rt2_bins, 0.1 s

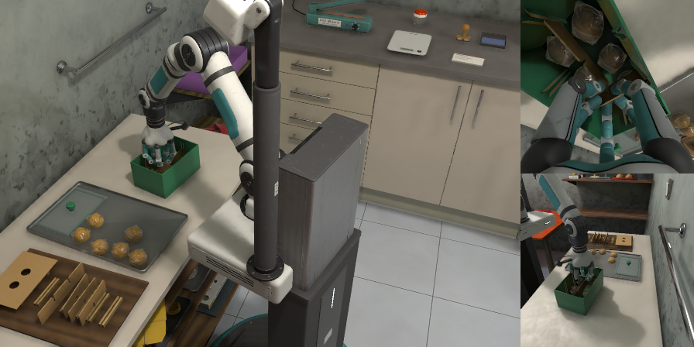R 591 -131 93, 0 2 -100, -6 100 2, 21, tips 0 -20 147, 19 -2 146, 11 14 146, -11 14 146, -19 -3 146. Base. Camera -548 920 1223, 45 -65 -62, -82 -57 0

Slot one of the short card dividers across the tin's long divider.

0 128 128 128 128 128 128 219 128 128 128 128 128 128 129 129 129 128 129 129 128 128 128 128 128 128
